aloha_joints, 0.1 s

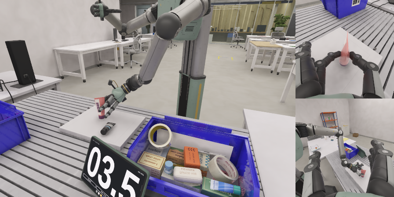R joints 53 43 -27 103 -63 42 152, 502 -53 577, -16 99 -7, 99 16 -3, 126, tips 0 -75 145, 23 74 147, 0 74 147, -23 74 147. L joints 75 35 -143 95 30 -53 -165, 621 203 99, 85 -6 -52, -7 -100 1, 17, tips 0 19 144, 23 -88 140, 0 -16 146, -23 -90 140. Torso joints 865. Camera 698 1044 510, -35 -84 -41, -92 38 1
[1.315, 0.610, -2.489, 1.666, 0.532, -0.928, -2.883, 0.14, 0.000, 0.019, 0.144, 0.023, -0.088, 0.140, 0.000, -0.016, 0.146, -0.023, -0.090, 0.140, 0.920, 0.748, -0.469, 1.804, -1.108, 0.737, 2.657, 1.00, 0.000, -0.075, 0.145, 0.023, 0.074, 0.147, 0.000, 0.074, 0.147, -0.023, 0.074, 0.147, 0.865]

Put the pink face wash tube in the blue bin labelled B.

[1.337, 0.640, -2.456, 1.713, 0.471, -0.948, -2.863, 0.02, 0.000, 0.005, 0.139, 0.023, -0.082, 0.143, 0.000, 0.006, 0.136, -0.023, -0.087, 0.141, 0.920, 0.748, -0.468, 1.805, -1.108, 0.736, 2.658, 1.00, 0.000, -0.075, 0.145, 0.023, 0.074, 0.147, 0.000, 0.074, 0.147, -0.023, 0.074, 0.147, 0.866]
